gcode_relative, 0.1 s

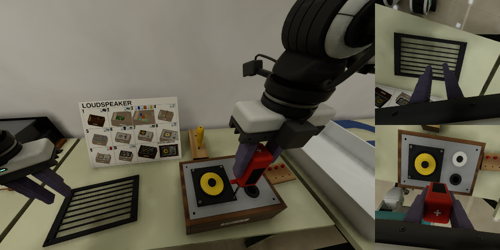R 279 -183 1050, 0 0 -100, -5 -100 0, 42. L 359 299 950, 0 0 -100, -33 95 0, 24. Base. Camera 153 -16 1307, 76 -15 -63, -19 -98 0

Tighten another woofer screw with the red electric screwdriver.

T1 G91 G1 X0.0 Y0.0 Z4.5 A0.0 B0.0 C0.4 S31.7
